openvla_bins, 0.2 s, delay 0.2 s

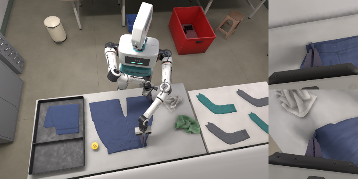R 155 90 1546, 21 61 76, -59 70 -40, 4. L 73 446 1363, 1 82 58, -99 11 -13, 6. Base. Camera 1429, 7 -45 -89

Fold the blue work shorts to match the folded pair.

124 121 112 127 129 129 7 125 124 120 125 129 127 14 128 128 128
